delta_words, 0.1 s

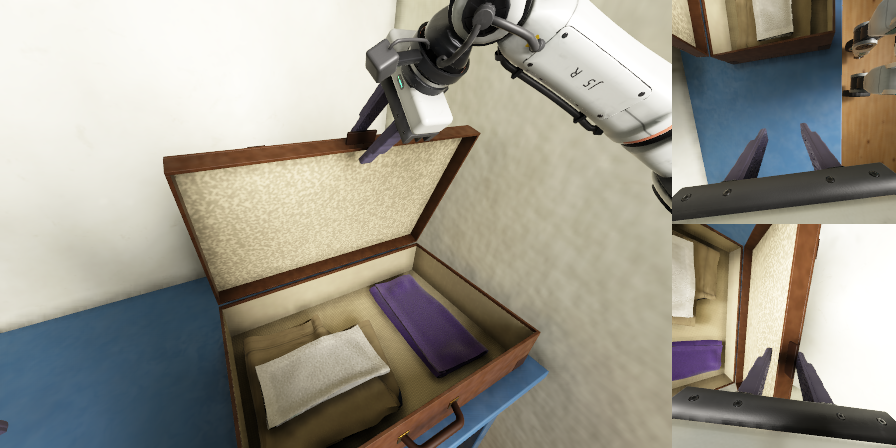R 49 103 470, -34 65 68, -29 -76 58, 43. L -343 324 93, -8 97 24, 50 25 -83, 60. Base. Head -24 30. Camera 596, 0 50 87, 100 0 0

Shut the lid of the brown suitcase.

R left 5 away 11 tipaway 0 L right 0 B489500500 E501500
